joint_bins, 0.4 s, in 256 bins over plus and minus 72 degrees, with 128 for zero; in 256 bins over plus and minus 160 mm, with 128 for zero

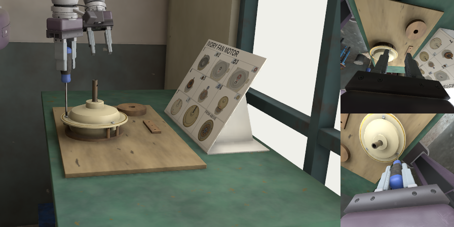R joints -40 12 38 111 0 19 -100, 289 6 1022, 1 0 -100, -64 -77 -1, 27. L joints 23 4 73 65 35 50 -139, 418 233 1029, 8 -44 -89, 100 0 9, 42. Torso joints 838. Base. Camera 199 -1208 1238, 29 92 -27, 96 -29 6

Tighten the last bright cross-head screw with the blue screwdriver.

129 128 127 128 127 128 220 0 128 128 128 128 128 128 128 114 128 128 128 128
